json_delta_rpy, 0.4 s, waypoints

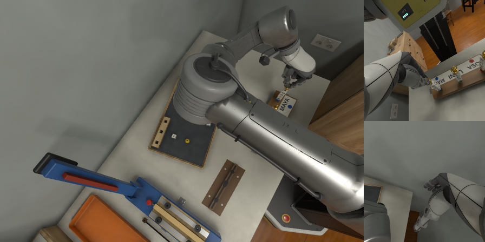R 623 -42 461, 0 0 -100, 100 0 0, 104, tips 9 -10 133, 25 112 135, 7 113 135, -11 113 131. L 410 -9 159, -2 -1 -100, 93 38 -2, 0, tips 18 -47 135, 18 -58 136, 7 -47 74, -11 -45 66. Camera 331 442 778, 34 -12 -93, -63 -77 -13

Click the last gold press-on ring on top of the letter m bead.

{"right": {"position": {"x": 0.0, "y": -0.1, "z": 0.0}, "rotation": {"roll": 0.0, "pitch": -0.1, "yaw": 0.0}, "index": {"index_x": 0.0, "index_y": -0.1, "index_z": 0.0}}, "left": {"position": {"x": -0.7, "y": -0.2, "z": -8.6}, "thumb": {"thumb_x": 0.7, "thumb_y": -6.0, "thumb_z": -1.8}, "index": {"index_x": 0.9, "index_y": 5.9, "index_z": -1.7}, "middle": {"middle_x": 0.0, "middle_y": 0.0, "middle_z": 0.4}, "ring": {"ring_x": 0.0, "ring_y": 0.5, "ring_z": 0.6}}}
